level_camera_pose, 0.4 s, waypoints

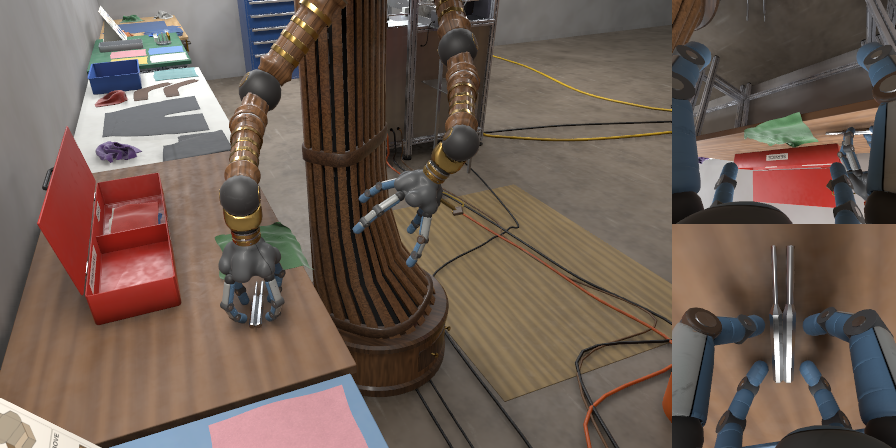R -204 730 882, 0 100 0, 75 0 -66, 66, tips 0 -43 179, 43 0 179, 0 42 179, -42 0 179. L 109 656 1085, -57 82 7, 48 40 -78, 195, tips 0 109 179, 110 0 179, 0 -110 179, -110 0 179. Base. Camera 1599, -2 51 86, 100 3 0
R449683471500600500575500434066t500500500i500500500m500500500r500500500 L527664521443582507548540422195t500500500i500500500m500500500r500500500 B500500500

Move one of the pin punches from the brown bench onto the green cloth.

R449683471500600500575500434053t500508500i494500500m500493500r506500500
